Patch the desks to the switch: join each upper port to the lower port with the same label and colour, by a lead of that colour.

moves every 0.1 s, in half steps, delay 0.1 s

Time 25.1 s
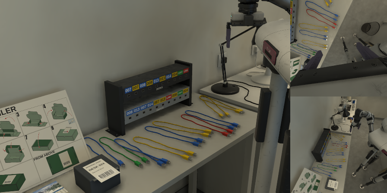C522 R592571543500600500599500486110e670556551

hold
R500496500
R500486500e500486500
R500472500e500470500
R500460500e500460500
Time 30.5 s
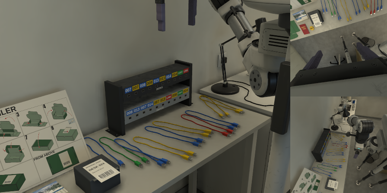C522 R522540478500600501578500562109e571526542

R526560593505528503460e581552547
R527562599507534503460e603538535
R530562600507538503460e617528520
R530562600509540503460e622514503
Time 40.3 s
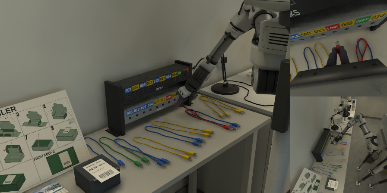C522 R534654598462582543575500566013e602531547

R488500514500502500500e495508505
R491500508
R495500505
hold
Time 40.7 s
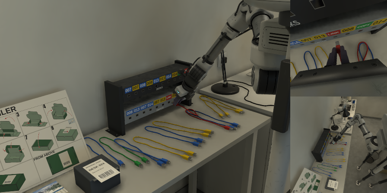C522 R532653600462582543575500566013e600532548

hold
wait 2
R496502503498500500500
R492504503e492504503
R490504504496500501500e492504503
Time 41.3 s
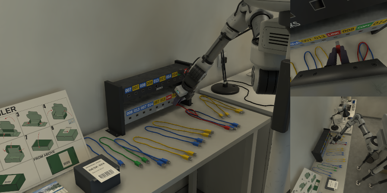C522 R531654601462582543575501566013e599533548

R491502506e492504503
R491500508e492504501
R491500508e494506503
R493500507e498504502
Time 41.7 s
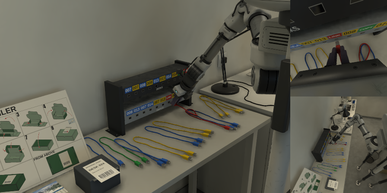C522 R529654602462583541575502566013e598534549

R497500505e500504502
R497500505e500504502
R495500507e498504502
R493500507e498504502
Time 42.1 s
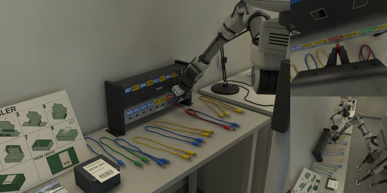C522 R528654603462583541575502566013e598535549

R493500507e498506502
Re498504502
Re500502502
hold
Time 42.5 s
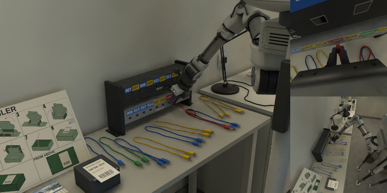C522 R528654604462583541575502566013e597535549

R496500503500500500500
hold
hold
R492500510e503510504
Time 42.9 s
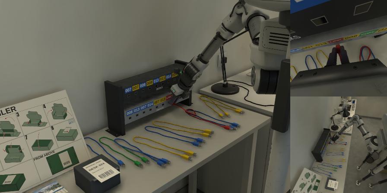C522 R528654604463583541576502566013e596534549

R486500515e497512505
R486500515e493510505
R485500517e493510505
R485500517e501512506
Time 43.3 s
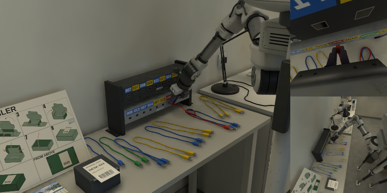C522 R527654605463584540576502566013e595535550

Re507514507
R490500512
hold
hold
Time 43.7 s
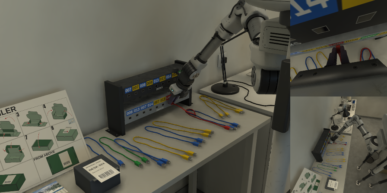C522 R526654606463584540575502566013e595536550

R493500507
R496500503e525516506
R500500500e531518505
R502500500e525514504
hold
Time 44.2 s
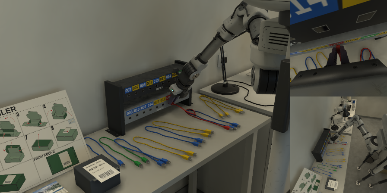C522 R526654606462583541575502566013e600538551

hold
hold
R502500498500500500511
hold
hold
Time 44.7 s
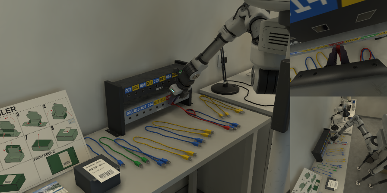C522 R526654606462583541575502566013e601539551

hold
hold
hold
hold
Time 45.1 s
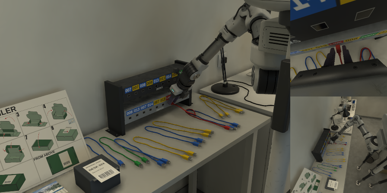C522 R526654605462583541575502566024e601538551

Re517514503
Re536530506
R502502500e546542508
Re548546508
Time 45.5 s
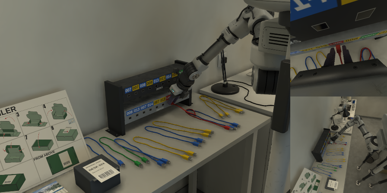C522 R526654605462583541575502566024e607544552

Re550552506
Re549558504
R502502500e547562502
Re545566500
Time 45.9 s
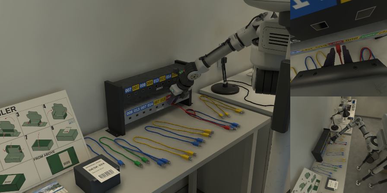C522 R526654605462583541575502566024e618555553

Re540572499
R500502500500502498500e540578495
Re535580492
R500502500500500500500
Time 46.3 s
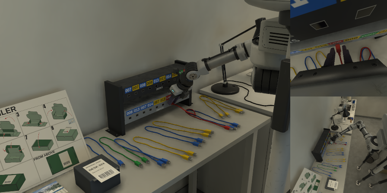C522 R526655605463583541576501565024e626572552

R502498500
R507488493
R515478483
R529462469500494500500
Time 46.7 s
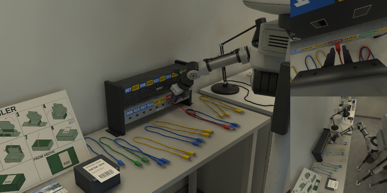C522 R528652604463583541575501566024e629571550

R543454456502486502500
R543460456508468501500e589540450
R538472463514450500500
R534482472516442499500
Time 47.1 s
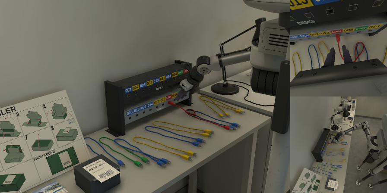C522 R537643595453580537559497581024e645573541

R532486474518440499500
R532486474520440499500
R534488476520440497500e542504462
R535492478519440495500
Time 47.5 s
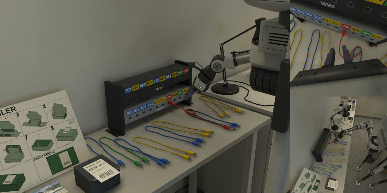C522 R544640589441577525519484597024e654570533

R533494480521438492500
R533498478521438492500
R533498478521440490500
R533500478518440489500
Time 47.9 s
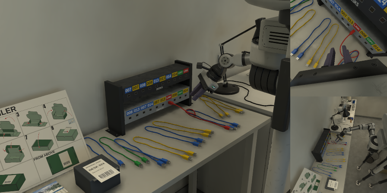C522 R551639585438578509475469592024e659578527

R531502478518438487500e500510500
R526504477516440487500e497502505
R524504476514440485500e490500512
R522504474512438486500e483494519
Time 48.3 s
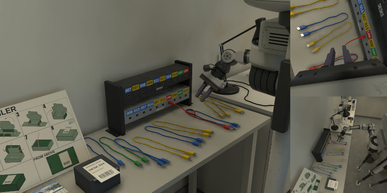C522 R557640580445583492435464567024e658580528

R518506475511438484500e481488521
R516508475509440484500e476484526
R514508473507440484500e473480529
R512510474505440483500e467482532
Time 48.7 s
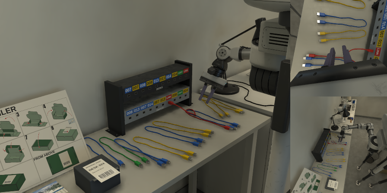C522 R561641574462590477409469527024e654577533

R510510474503440481500e461482535
R510514474501440482500e457482536
R508514476499440482500
R506516479497440480500
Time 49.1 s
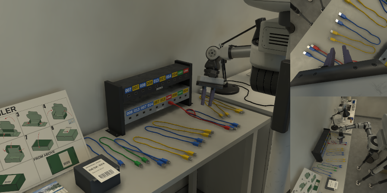C522 R563644569488593466403482483024e645573541

R505518481497440480500e447486536
R505520481497442480500e445486534
R505520483494442479500e437490535
R504522485492442477500e431480534
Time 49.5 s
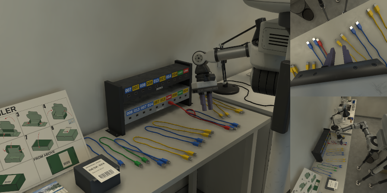C522 R564648565518592465418494443024e633571549

R502524487490444477500e427486533
R502530487490450477500e430504528
R502534487490456479500e435516523
R501538492494470487500e458516513
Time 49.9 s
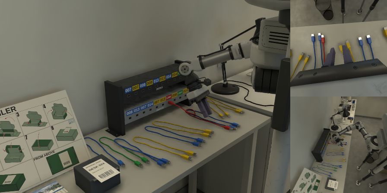C522 R565656561547583471448500415024e618571555

R501536494497486492500
R501532496
R500526498500498500500
R500520498
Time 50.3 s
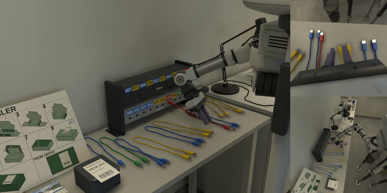C522 R565662561550582472451500413024e614575556

R500516498
hold
hold
hold
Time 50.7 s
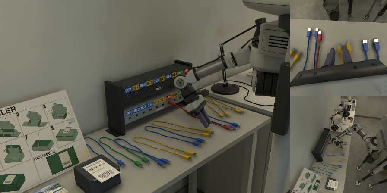C522 R565664561550582472451500413024e614576556

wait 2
R500506502
R500512502
R500518500
R500524500
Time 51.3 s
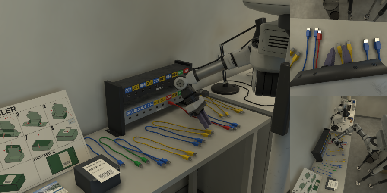C522 R565666561550582472451500413024e614578556

R498524500
R498520500
R500512500
R502508500
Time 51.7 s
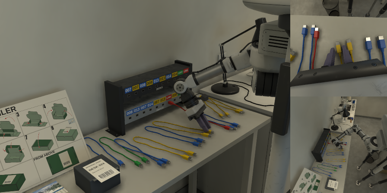C522 R565670561550582472451500413024e613580556

hold
R500502500
hold
hold
hold
R500500500500500500476
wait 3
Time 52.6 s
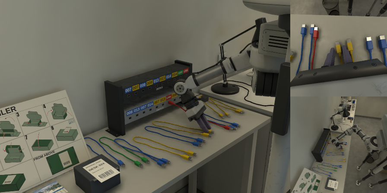C522 R565671561550582472451500413024e613581556

hold
hold
hold
hold
R500490502
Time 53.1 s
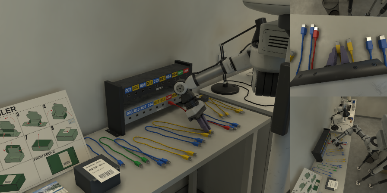C522 R565671561550582472451500413013e613581556

R499474504502500500500
R497456509513506504500e516464497
R493440516528516507500e531442491
R492436524538526510500e534440488
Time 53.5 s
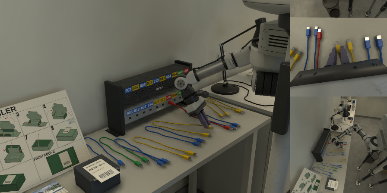C522 R564662563546586478446508416013e616573555

R489442530541536513500e540448483
R488452535543544515500
R489462532541548515500
R490464534537548516500
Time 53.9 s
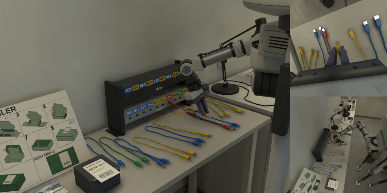C522 R562651570533594495422524442013e624564552

R492470536535550516500
R492474536534554519500e526482485
R492478534530554519500e528484485
R492480534528554522500e528492485
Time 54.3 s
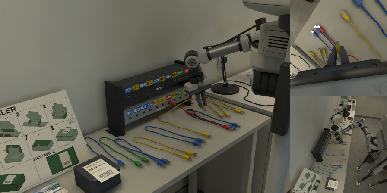C522 R560645577521597508404522483013e630560548

R492486534526556522500e524502488
R494488534524556522500e526504487
R493490532521556525500e523512490
R493494532519556527500e523516490
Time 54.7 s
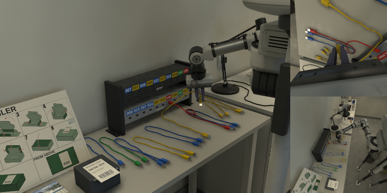C522 R558642584510598519404504526013e635561546

R493498530517558528500e523518490
R493500528515558528500e523520490
R490500526513556530500
R490502522509556531500
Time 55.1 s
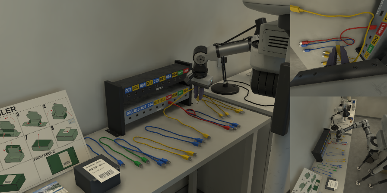C522 R557642591499596528425481563013e640566544

R489504518508556533500
R489508516506556533500
R486512513504554534500e515542491
R486514511500554535500
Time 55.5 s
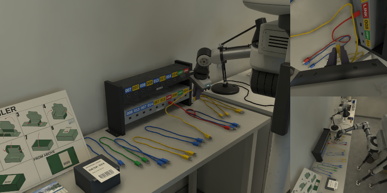C522 R554644594489593534464464586013e643575542

R488514510498554537500
R489514508496554537500
R489516506492554538500
R487518506490552538500e509558482
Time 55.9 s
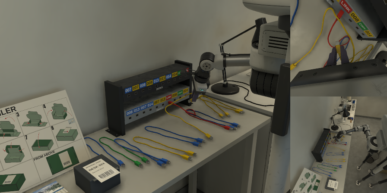C522 R551647596478590538511464592013e647588539

R485520507490552536500
R485520509488552537500
R484522511486550539500
R480520516486548537500
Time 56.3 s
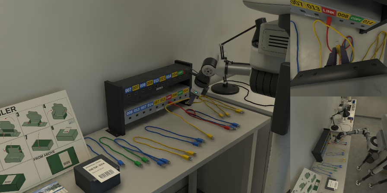C522 R548651598468586540554481582013e647602534

R475520523487544533500
R472516527490534526500e476542500
R473510529495520515500e475520510
R476504526499508506500e476506516
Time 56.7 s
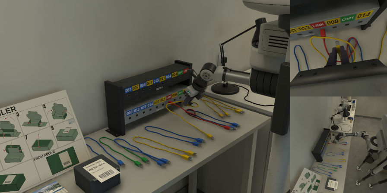C522 R542654603463582543575500567013e642611534

R479502522
R485500517
R490498512
R495500507
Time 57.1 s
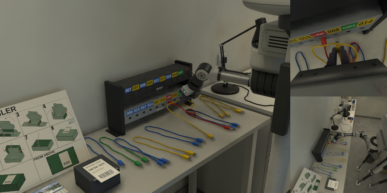C522 R539654607463582543575500566013e638611537

R498500502
hold
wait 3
R496496503500500502500
R495494505
